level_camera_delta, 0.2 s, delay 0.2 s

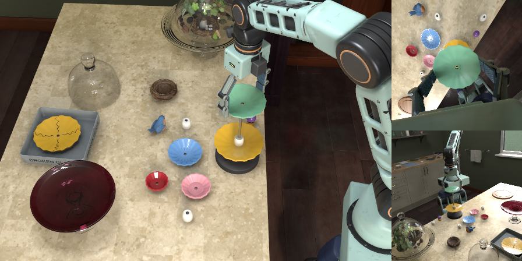R 117 905 861, 0 100 0, 76 0 65, 115. Base. Camera 1143, 0 77 64, 100 0 0

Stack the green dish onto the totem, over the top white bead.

R501508500500500500496
